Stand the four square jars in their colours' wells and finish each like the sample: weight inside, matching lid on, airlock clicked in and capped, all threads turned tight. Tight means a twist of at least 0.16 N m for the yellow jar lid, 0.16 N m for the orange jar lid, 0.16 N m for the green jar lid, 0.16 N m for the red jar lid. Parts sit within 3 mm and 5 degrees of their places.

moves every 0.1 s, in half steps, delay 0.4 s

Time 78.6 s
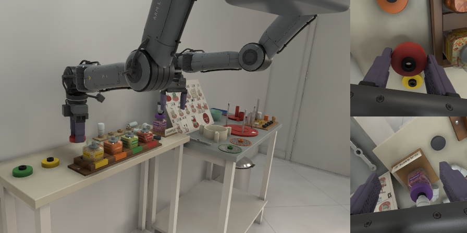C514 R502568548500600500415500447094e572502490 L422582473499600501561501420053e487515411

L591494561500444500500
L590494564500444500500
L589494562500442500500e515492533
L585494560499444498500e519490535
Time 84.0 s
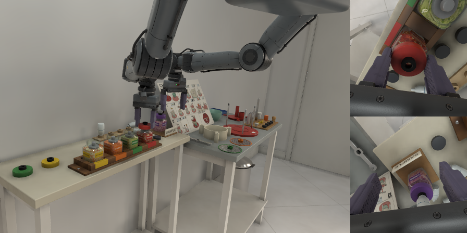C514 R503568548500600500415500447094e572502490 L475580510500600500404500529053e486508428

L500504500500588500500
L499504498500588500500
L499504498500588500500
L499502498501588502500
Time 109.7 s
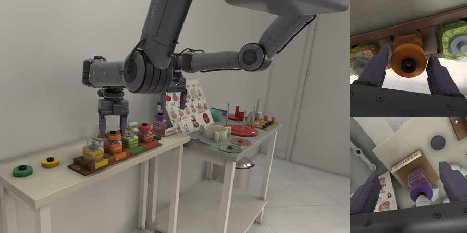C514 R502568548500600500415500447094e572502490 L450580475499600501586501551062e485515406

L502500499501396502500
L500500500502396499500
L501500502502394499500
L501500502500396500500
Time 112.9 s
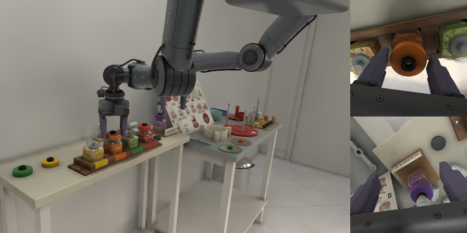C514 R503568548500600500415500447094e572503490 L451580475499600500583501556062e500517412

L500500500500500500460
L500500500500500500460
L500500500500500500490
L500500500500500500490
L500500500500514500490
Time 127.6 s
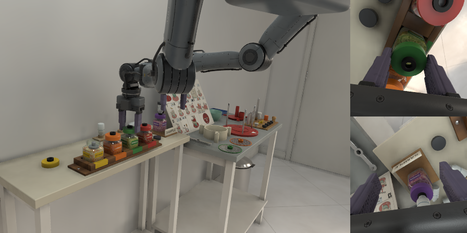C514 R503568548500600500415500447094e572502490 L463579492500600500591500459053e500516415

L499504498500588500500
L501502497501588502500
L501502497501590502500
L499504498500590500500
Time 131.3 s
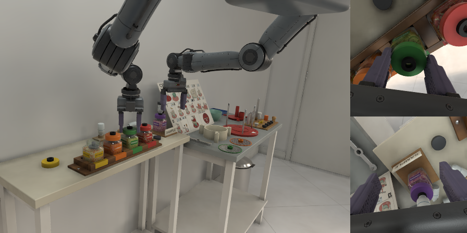C514 R503568548500600500415500447094e572502490 L463580492501600501599499516053e464503418

L501500502500498500500
L501500502500466500500e517510499
L500500500500424500500
L502502499500402500500
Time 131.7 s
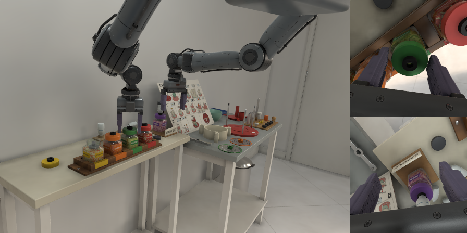C514 R503568548500600500415500447094e572502490 L463580492501600501599499516062e464503418

L500500500500396500500e543522498
L501498502500394500500e556526496
L503500501500394500500
L500502500500396500500e556522492
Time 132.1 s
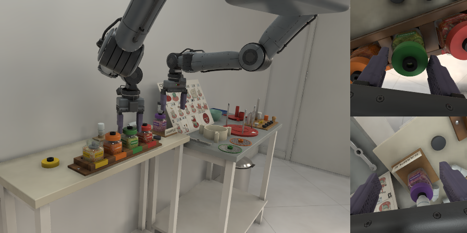C514 R503568548500600500415500447094e572502490 L463580492501600501585499552062e467505417

L497500499500396500500
L502500499500396500500
L500500500500396500500
L500500500500394500500
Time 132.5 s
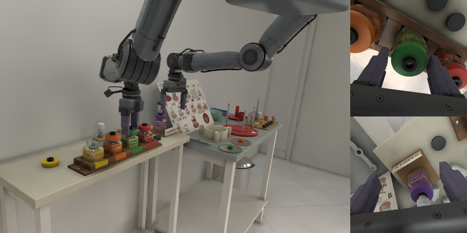C514 R503568548500600500415500447094e572502490 L463580492501600501520499598062e478510416

L500500500498394501500
L501500502500396500500
L500500500500396500500
L500500500500396500500
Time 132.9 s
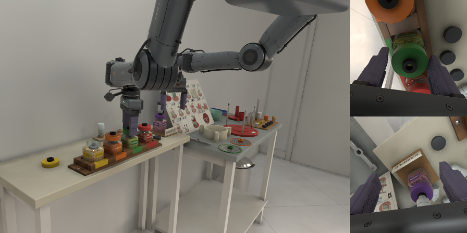C514 R503568548500600500415500447094e572502490 L463580492501600501442500582062e489514414

L501500502500396500500
L500500500500396500500
L500500500500396500500
L500500500500396500500
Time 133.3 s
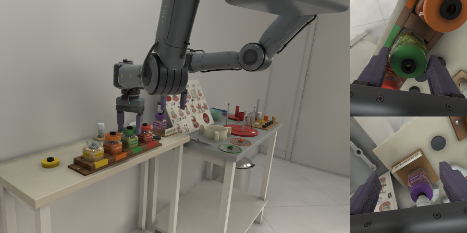C514 R503568548500600500415500447094e572502490 L463580492501600500401501513062e495516411

L500500500500396500500
L498500501500396500500
L500500500500396500500
L500500500500394500500
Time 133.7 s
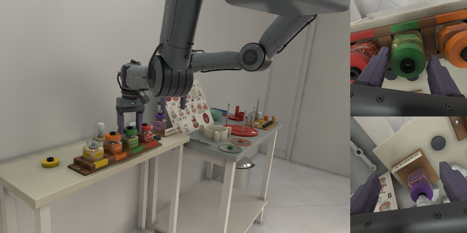C514 R503568548500600500415500447094e572502490 L463580492501600501422501437062e498517409

L500500500499396498500
L498500501499396498500
L500500500498396501500
L500500500498396501500
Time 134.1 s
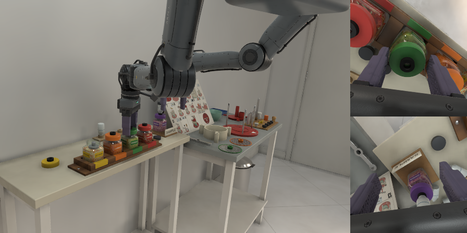C514 R503568548500600500415500447094e572502490 L463580492500600501482501402062e500517409

L500500500500396500500
L501498502500394500500
L500500500498396501500
L498500501500396500500
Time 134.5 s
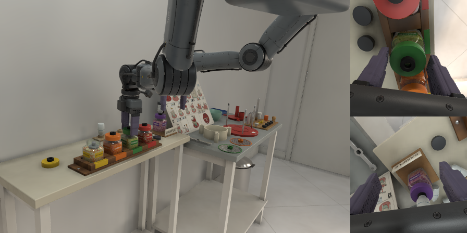C514 R503568548500600500415500447094e572502490 L463580492501600501559500420062e501516413

L500500500499396498500e513488532
L502500499499428498500
L499500498498472501500
L500500500
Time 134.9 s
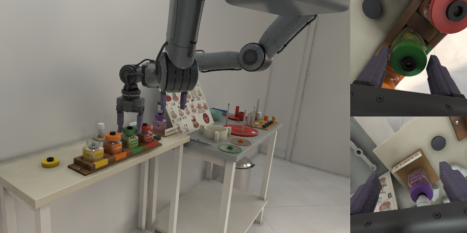C514 R503568548500600500415500447094e572502490 L463580492500600501600500498062e502515419

hold
hold
hold
L500500500500500500460
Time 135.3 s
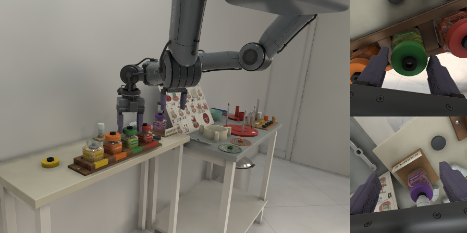C514 R503568548500600500415500447094e572502490 L463580492500600501591499541062e504513423

L500500500500500500460
L500500500500500500460
hold
L500500500500500500490
L500500500500500500490
L500500500500514500490
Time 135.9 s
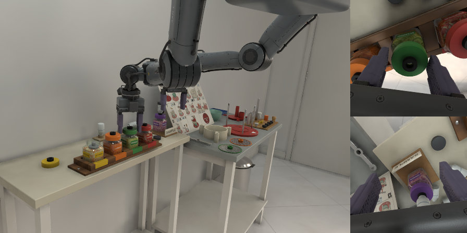C514 R503568548500600500415500447094e572502490 L463580492500600500591500540061e504513424

L500500500500554500500
L500500500502588499500
L500500500502602499500
L500500500500604500500
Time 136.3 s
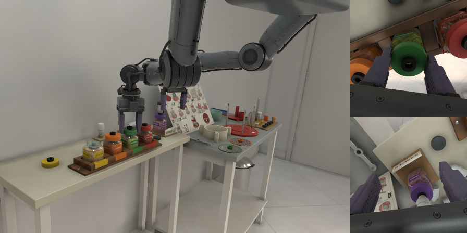C514 R503568548500600500415500447094e572502490 L463580492500600500592500539053e504513424

L500502500500604500500
L500500500500604500500
L502500499500602500500
L502500499500602500500
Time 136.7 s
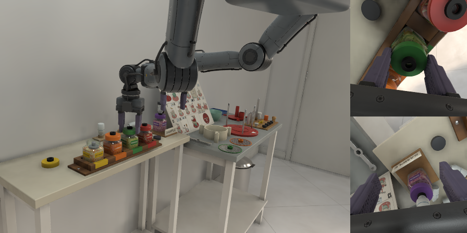C514 R502568548500600500415500447094e571502490 L463580492500600500597500474053e502514418

L502502499500602500500
L501502497500602500500
L501502497499604498500
L501502497499604498500
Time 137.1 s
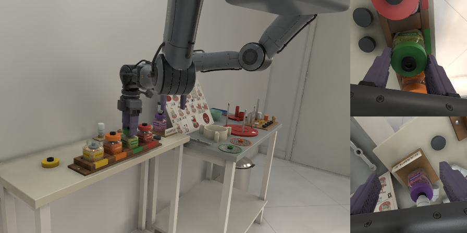C514 R502568548500600500415500447094e572502490 L463581492500600500548501412053e500516413

L501502497500602500500
L501502497500602500500
L501502497498602501500
L501502497498602501500
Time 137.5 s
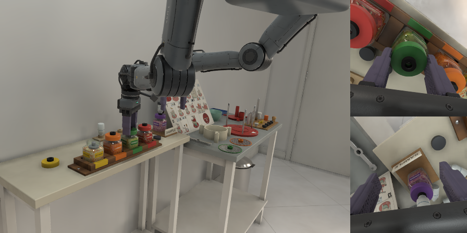C514 R502568548500600500415500447094e572502490 L463581492500600501470501405053e500517410

L500502496498602501500
L500502496500602500500
L498502496498604501500
L499502498498602501500
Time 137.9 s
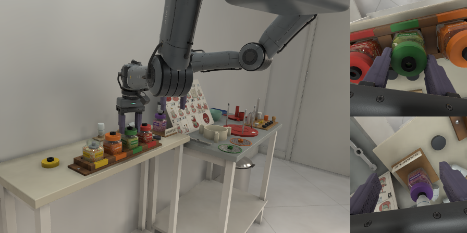C514 R502568548500600500415500447094e572502490 L463581492500600501411500454053e498517409

L498502496498602501500e471492518
L498502496498602501500
L498502496498602501500
L499502498500602500500
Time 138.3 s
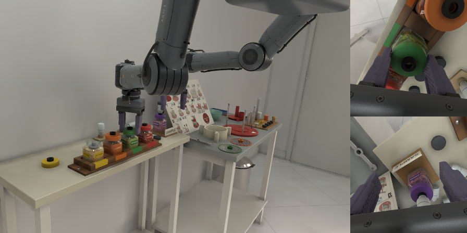C514 R503568548500600500415500447094e572502490 L463581492500600501405500532053e495516410

L497502499500604500500
L497502499498604501500
L499502498498602501500
L499502498500594500500
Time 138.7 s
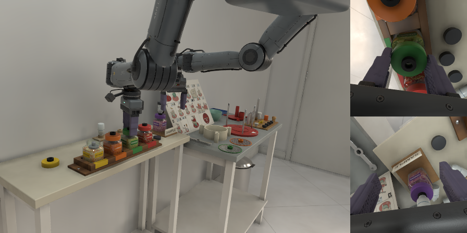C514 R503568548500600500415500447094e572502490 L463581492500600501457499590053e488514413

L497502499500570500500
L497502499500548500500
L497502499500540500500e487494501
L497502499500538500500
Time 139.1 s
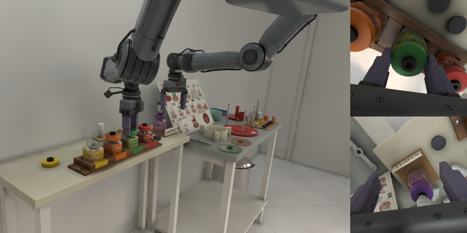C514 R503568548500600500415500447094e572502490 L463581492500600501534499594053e478510416

L500502500500538500500
L500502500500536500500
L500502500500528500500
L500502500500518500500
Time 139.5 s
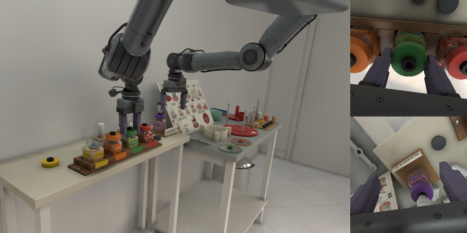C514 R503568548500600500415500447094e572502490 L463581492501600501568499574053e472508416

L500502500500514500500
L500500500500514500500
L500500500500496500500
hold
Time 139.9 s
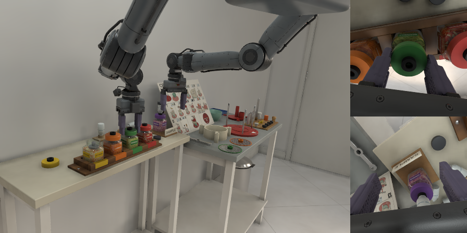C514 R503568548500600500415500447094e572502490 L463581492500600501582499557053e469506417

hold
hold
hold
L500500500500490500500
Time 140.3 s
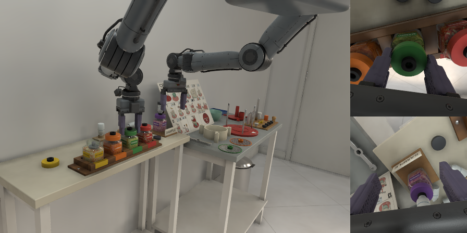C514 R502568548500600500415500447094e572502490 L463581492500600501584499554053e468506417

L500500500500484500500
L502500499500488500500
hold
hold
hold
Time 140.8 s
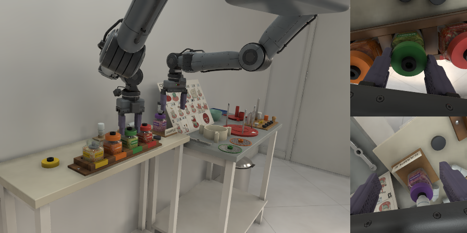C514 R503568548500600500415500447094e572502490 L463581492500600501581500558053e468506417

L500500500502500499513
hold
hold
L501500502
hold
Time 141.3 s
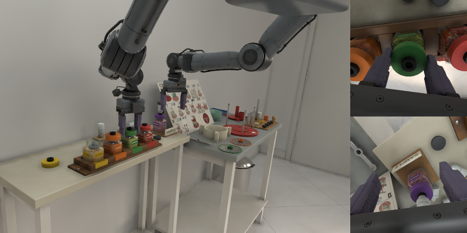C514 R502568548500600500415500447094e572502490 L463581492500600501579500561053e469506417

hold
L500494500
L500482500
L499470507502496499500e532512512
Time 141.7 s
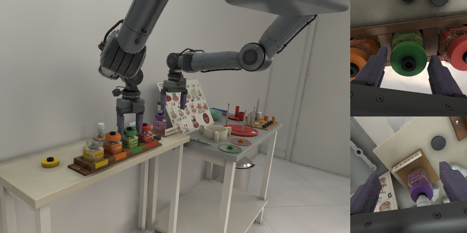C514 R503568548500600500415500447094e572502490 L463581492500600501579499561066e469506417

L495474504500488500500e581530513
L497486493497480499500e593532510
L495490485497478499500e574520507
L490486489498478501500e554512508
L492484493498478501500e544508510
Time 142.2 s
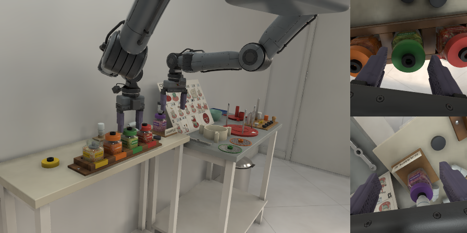C514 R502568548500600500415500447094e572502490 L463578492500600502579499562066e472507418

L494482496498480501500e537504509
L493482494498480501500e534504506
L489484492500474500500e530506499
L465488477500444500500e522512476
